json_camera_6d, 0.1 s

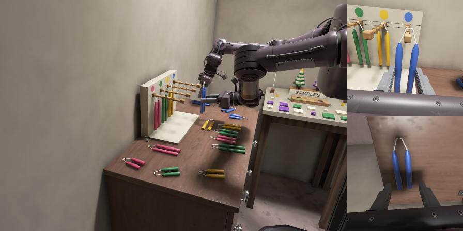R 156 -119 1397, -28 85 45, -32 36 -88, 53. L 146 -77 1153, -92 -1 38, 36 -36 86, 39. Base. Camera 501, 3 -92 -40
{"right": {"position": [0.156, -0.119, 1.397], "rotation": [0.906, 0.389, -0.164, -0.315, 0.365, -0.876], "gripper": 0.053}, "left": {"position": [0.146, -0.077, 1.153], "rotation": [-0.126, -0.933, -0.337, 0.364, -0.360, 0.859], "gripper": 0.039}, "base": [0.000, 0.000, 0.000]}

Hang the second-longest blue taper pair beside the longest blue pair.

{"right": {"position": [0.154, -0.106, 1.404], "rotation": [0.907, 0.389, -0.164, -0.315, 0.365, -0.876], "gripper": 0.053}, "left": {"position": [0.140, -0.079, 1.155], "rotation": [-0.126, -0.933, -0.338, 0.364, -0.360, 0.859], "gripper": 0.029}, "base": [0.000, 0.000, 0.000]}
